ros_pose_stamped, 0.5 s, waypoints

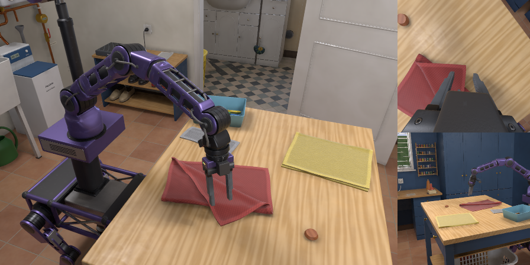R 666 -213 957, 15 -16 -98, -72 -69 0, 45. Camera 837 -842 1626, -29 78 -56, 94 35 0
pose: {position: {x: 0.6665, y: -0.2133, z: 0.9567}, orientation: {x: 0.914, y: -0.391, z: 0.102, w: 0.043}}
gripper: {position: 0.0454}

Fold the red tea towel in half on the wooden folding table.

pose: {position: {x: 0.6730, y: -0.2205, z: 0.8776}, orientation: {x: 0.917, y: -0.382, z: 0.106, w: 0.039}}
